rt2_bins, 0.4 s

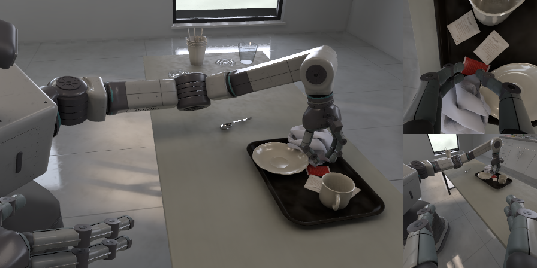R 629 -89 291, -19 89 -42, 97 23 4, 126, tips 0 -75 146, 12 74 147, -12 74 147. L 755 567 53, 23 4 -97, -69 -70 -19, 20, tips 0 19 145, 12 -18 147, -12 -18 147. Camera 923 -252 592, -47 71 -53, 82 57 2

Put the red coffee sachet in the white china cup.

0 128 128 128 128 128 128 0 128 128 128 128 128 128 128 128 128 132 128 105 119 137 133 210 128 128 128 128 128 128 128 128 128
